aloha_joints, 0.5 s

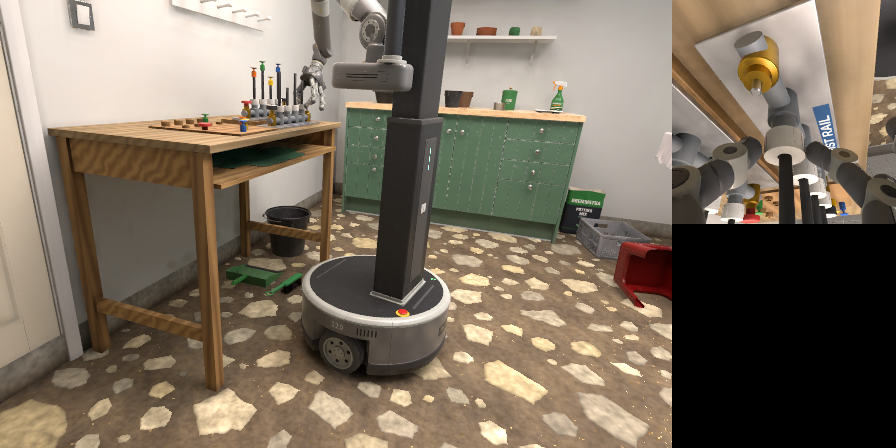R joints 9 47 -35 100 28 85 94, 528 -193 931, 5 50 -87, -98 17 5, 40, tips 0 -33 176, 30 99 174, 0 31 178, -30 100 174. Torso joints 802. Base. Camera -606 1357 999, 48 -81 -32, -85 -52 5
[0.164, 0.826, -0.618, 1.742, 0.497, 1.488, 1.637, 0.26, 0.000, -0.033, 0.176, 0.030, 0.099, 0.174, 0.000, 0.031, 0.178, -0.030, 0.100, 0.174, 0.802, 0.000, 0.000, 0.000]

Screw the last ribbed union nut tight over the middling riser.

[0.178, 0.923, -0.444, 1.439, -0.043, 1.686, 1.168, 0.27, 0.000, -0.033, 0.176, 0.030, 0.123, 0.158, 0.000, 0.031, 0.178, -0.030, 0.123, 0.158, 0.802, 0.000, 0.000, 0.000]
